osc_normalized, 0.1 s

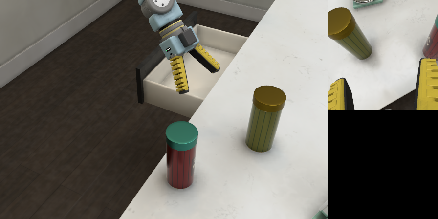R 472 -608 1096, 66 -19 -73, -28 -96 -1, 92. Base. Camera 746 -1314 1677, -35 66 -67, 88 47 0

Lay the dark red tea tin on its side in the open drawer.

[-0.032, -0.007, -0.047, -0.030, -0.094, -0.033, -1.00, 0.000, 0.000, 0.000]
